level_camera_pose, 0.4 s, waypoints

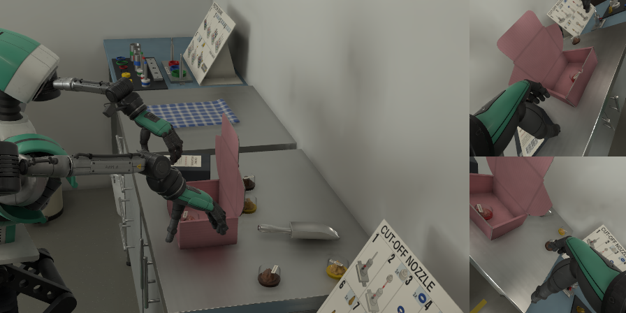R -63 827 1356, 0 100 0, 87 0 49, 96, tips 15 -12 123, 21 106 124, 4 106 125, -13 107 122, -28 104 102. L -178 848 1773, 13 99 -5, -93 14 35, 62, tips 15 -8 124, 21 -85 125, 4 -85 125, -12 -86 122, -28 -88 109. Base. Camera 1851, 2 43 91, 100 -4 0
R484707589500600500587500549096t500500500i500500500m500500500r500500500l500500500 L455712693513599495407514535062t500500500i500500500m500500500r500500500l500500500 B500500500

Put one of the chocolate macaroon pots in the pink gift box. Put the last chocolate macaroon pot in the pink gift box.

R491709590500600500587500549087t500510501i500490501m500489500r500489500l500493504 L460712700513599496407514533075t500507500i500493500m500493500r500493500l501494498
